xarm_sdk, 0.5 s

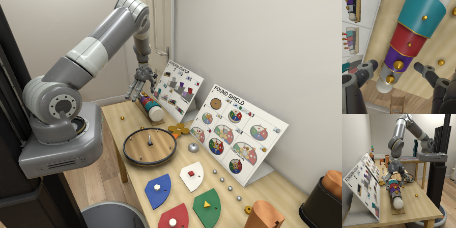R 408 534 127, 1 0 -100, -84 -54 0, 82, tips 0 -61 176, 30 124 157, 0 45 178, -30 125 157. Base. Camera 240 -549 657, 25 81 -53, 96 -30 0
arm.set_servo_cartesian([407.6, 534.2, 127.1, -179.8, -0.3, -57.3])
arm.set_gripper_position(457)
arm.move_thumb(0.0, -60.5, 176.0)
arm.move_index(30.3, 124.3, 157.4)
arm.move_middle(0.0, 44.7, 178.3)
arm.move_ring(-30.3, 124.8, 156.7)
base.move(0.0, 0.0, 0.0)

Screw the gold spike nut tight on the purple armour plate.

arm.set_servo_cartesian([406.5, 534.1, 124.1, -179.8, -0.3, -57.3])
arm.set_gripper_position(271)
arm.move_thumb(0.0, -40.3, 176.0)
arm.move_index(30.3, 123.9, 157.6)
arm.move_middle(0.0, 29.0, 178.3)
arm.move_ring(-30.3, 124.2, 157.3)
